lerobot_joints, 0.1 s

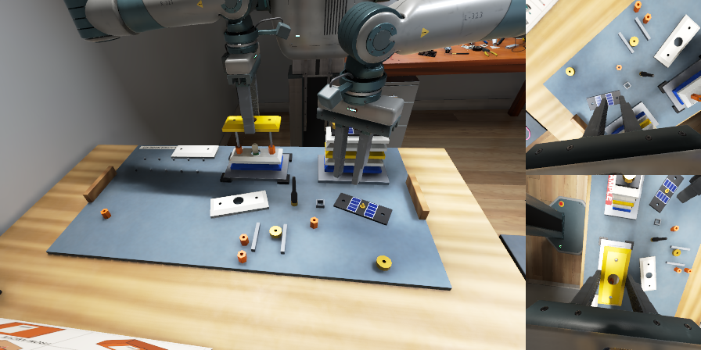R joints 92 41 -87 128 93 -93 -3, 472 -160 1020, 0 0 -100, 100 0 0, 57. L joints 91 23 -92 96 90 -87 43, 612 59 979, 0 -1 -100, -50 -87 0, 28. Torso joints 736. Base. Camera 1049 -15 1344, -75 -17 -64, -15 98 -9
{"right_j1.pos": 91.7, "right_j2.pos": 40.5, "right_j3.pos": -86.8, "right_j4.pos": 127.7, "right_j5.pos": 93.3, "right_j6.pos": -92.8, "right_j7.pos": -3.0, "right_grip.pos": 45, "left_j1.pos": 90.5, "left_j2.pos": 22.6, "left_j3.pos": -92.5, "left_j4.pos": 96.0, "left_j5.pos": 89.9, "left_j6.pos": -87.3, "left_j7.pos": 43.3, "left_grip.pos": 22, "t1.pos": 735.8, "forward.pos": 0.0, "left.pos": 0.0, "turn_left.pos": 0.0}

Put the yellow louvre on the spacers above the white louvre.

{"right_j1.pos": 90.4, "right_j2.pos": 40.6, "right_j3.pos": -87.6, "right_j4.pos": 127.8, "right_j5.pos": 91.4, "right_j6.pos": -92.1, "right_j7.pos": -3.0, "right_grip.pos": 36, "left_j1.pos": 90.5, "left_j2.pos": 22.6, "left_j3.pos": -92.5, "left_j4.pos": 96.0, "left_j5.pos": 89.9, "left_j6.pos": -87.3, "left_j7.pos": 43.3, "left_grip.pos": 22, "t1.pos": 735.8, "forward.pos": 0.0, "left.pos": 0.0, "turn_left.pos": 0.0}
